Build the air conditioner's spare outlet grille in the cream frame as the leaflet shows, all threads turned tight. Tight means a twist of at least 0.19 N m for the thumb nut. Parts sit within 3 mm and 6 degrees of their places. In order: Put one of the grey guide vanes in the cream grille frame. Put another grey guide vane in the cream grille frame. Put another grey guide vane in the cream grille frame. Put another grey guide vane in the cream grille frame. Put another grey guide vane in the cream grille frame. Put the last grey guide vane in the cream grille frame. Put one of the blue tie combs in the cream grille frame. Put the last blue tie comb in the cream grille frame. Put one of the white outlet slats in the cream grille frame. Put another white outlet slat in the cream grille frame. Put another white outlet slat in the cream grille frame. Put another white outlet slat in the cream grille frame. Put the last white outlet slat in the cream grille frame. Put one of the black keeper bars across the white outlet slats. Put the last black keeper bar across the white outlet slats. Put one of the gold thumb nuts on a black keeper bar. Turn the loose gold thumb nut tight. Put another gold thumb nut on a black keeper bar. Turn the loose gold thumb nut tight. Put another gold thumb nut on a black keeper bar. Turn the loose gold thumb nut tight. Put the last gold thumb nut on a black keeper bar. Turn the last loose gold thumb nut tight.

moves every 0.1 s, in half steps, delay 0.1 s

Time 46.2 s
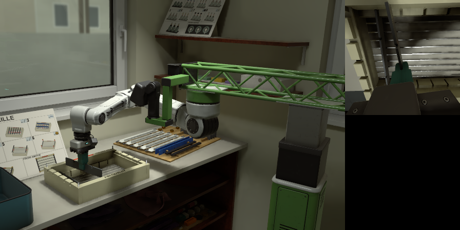C514 R408651600500600500559500581003e462582666

R500510500500510500500
R500510500502510501500
R500510500500510500500
R500510500500512500500
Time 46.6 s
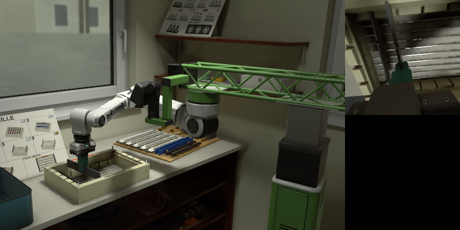C514 R408653600500600500565500576003e462583666

R500510500500512500500
R501512498500510500500
R500516500
R500520500e497504498
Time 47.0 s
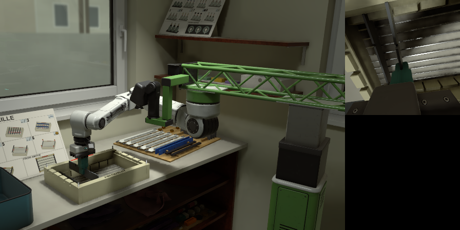C514 R408656600500600500571500571003e462585666

R500522500
R500524500
R500526500
R500524500
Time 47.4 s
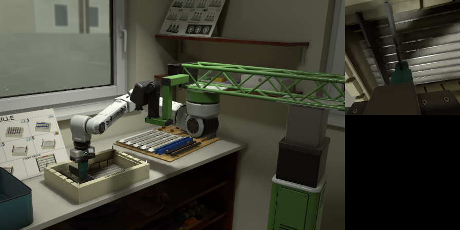C514 R408661600500600500571499571003e461587666

R501518498
R500514500
R502508501
hold
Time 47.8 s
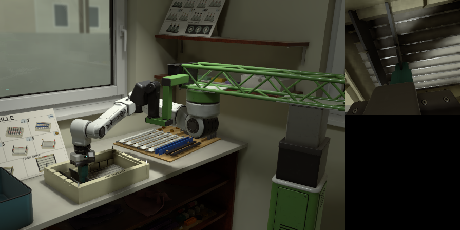C514 R407665600500600500571500571003e461590666

hold
R500500500
R500500500500500500511
hold
